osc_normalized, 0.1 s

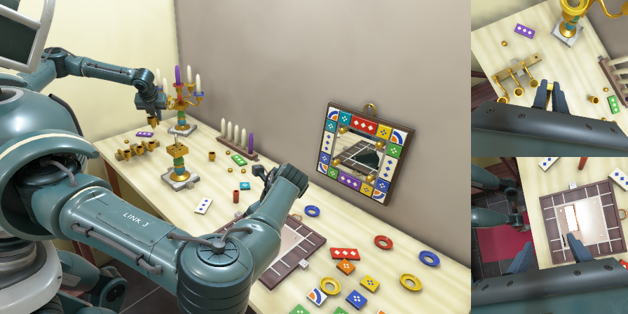R 417 -333 152, 0 42 -91, 100 0 0, 67. L 523 325 196, 33 36 -88, 75 -67 1, 11. Base. Camera 2 -711 707, 57 63 -53, 74 -67 1

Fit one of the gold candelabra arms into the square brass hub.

[0.000, 0.000, 0.000, 0.000, 0.000, 0.000, -0.22, -0.042, -0.153, 0.057, -0.004, 0.003, -0.228, 1.00, 0.000, 0.000, 0.000]
